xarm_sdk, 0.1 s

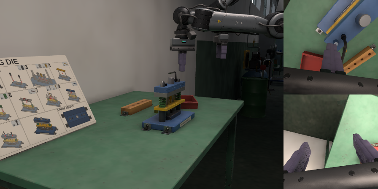R 244 -306 1090, 0 0 -100, 0 100 0, 94. L 524 181 1061, 0 0 -100, 99 12 0, 0. Base. Camera 650 1328 1160, 3 -98 -18, -100 -3 0
right.set_servo_cartesian([244.5, -306.1, 1090.5, -180.0, 0.0, 180.0])
right.set_gripper_position(850)
left.set_servo_cartesian([523.5, 181.1, 1060.5, 180.0, -0.2, 96.8])
left.set_gripper_position(0)
base.move(0.0, 0.0, 0.0)

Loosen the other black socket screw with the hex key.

right.set_servo_cartesian([244.8, -306.1, 1090.6, -180.0, 0.0, 180.0])
left.set_servo_cartesian([536.2, 185.9, 1077.7, 179.9, -3.8, 99.6])
left.set_gripper_position(199)
